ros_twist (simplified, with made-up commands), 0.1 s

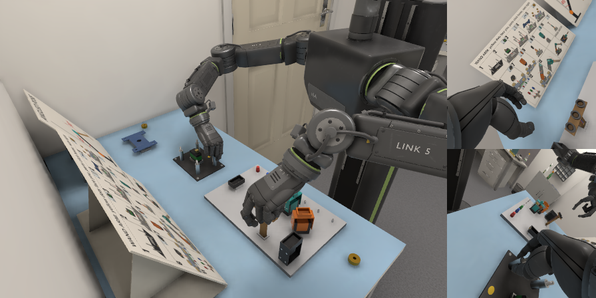R 476 -41 27, 3 3 -100, -38 92 1, 3, tips 13 29 105, 13 52 105, 6 37 55, -8 36 48, -18 35 45. L 474 338 153, 0 0 -100, -100 1 0, 33, tips 13 -16 104, 20 -62 105, 6 -62 106, -8 -34 55, -18 -33 50. Base. Camera 634 656 557, -21 -79 -57, -96 29 -4

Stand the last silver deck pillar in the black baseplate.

right_twist: {linear: {x: 0.000, y: 0.000, z: 0.000}, angular: {x: 0.00, y: 0.00, z: 0.00}}
right_gripper: {position: 0.006}
right_thumb: {thumb_x: 0.000, thumb_y: 0.000, thumb_z: 0.000}
right_index: {index_x: 0.001, index_y: 0.015, index_z: -0.001}
right_middle: {middle_x: 0.000, middle_y: 0.000, middle_z: 0.000}
right_ring: {ring_x: 0.000, ring_y: 0.000, ring_z: 0.000}
right_little: {little_x: 0.000, little_y: 0.000, little_z: 0.000}
left_twist: {linear: {x: 0.000, y: 0.000, z: 0.000}, angular: {x: 0.00, y: 0.00, z: 0.00}}
left_gripper: {position: 0.033}
left_thumb: {thumb_x: 0.000, thumb_y: 0.000, thumb_z: 0.000}
left_index: {index_x: 0.000, index_y: 0.000, index_z: 0.000}
left_middle: {middle_x: 0.000, middle_y: 0.000, middle_z: 0.000}
left_ring: {ring_x: 0.000, ring_y: 0.000, ring_z: 0.000}
left_little: {little_x: 0.000, little_y: 0.000, little_z: 0.000}
cmd_vel: {linear: {x: 0.000, y: 0.000}, angular: {z: 0.00}}
